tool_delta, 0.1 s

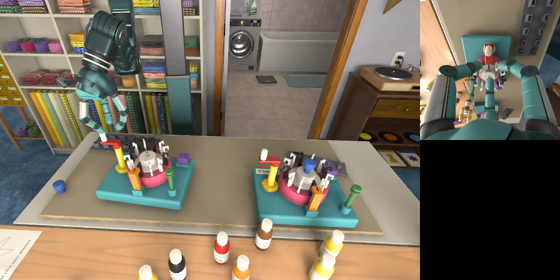R -280 342 535, 1 100 0, 61 -1 79, 36, tips 0 -26 152, 22 13 152, -23 13 153. Base. Camera 559, 0 59 80, 100 0 0

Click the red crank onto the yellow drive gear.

R496501503501500500501t500500500i500500500m500500500 B500500500
